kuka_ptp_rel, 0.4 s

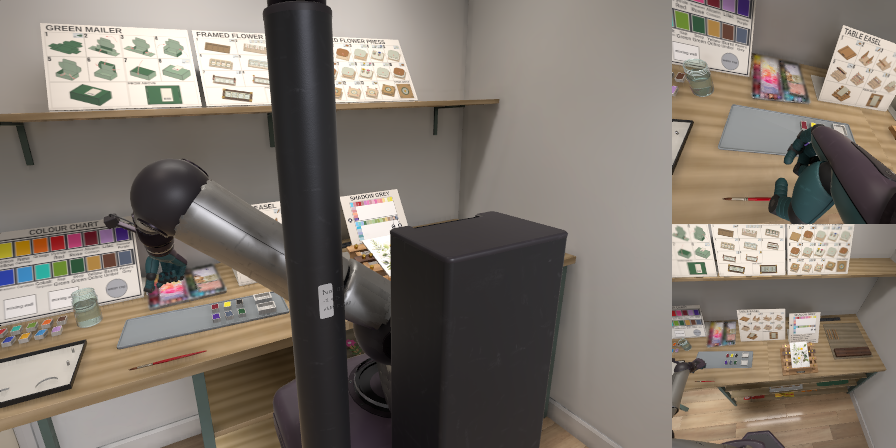R joints -70 54 -60 77 -140 -44 -137, 593 360 187, -3 31 -95, 91 -39 -16, 10, tips 18 29 106, 17 65 108, 6 43 74, -10 40 66, -21 39 60. Torso joints 690. Base. Camera -360 254 580, 89 -36 -27, -38 -92 -4

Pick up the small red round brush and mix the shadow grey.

PTP_REL {A1 9.26, A2 -3.56, A3 20.81, A4 10.31, A5 3.34, A6 24.71, A7 -23.09}
GRIP(10.0)
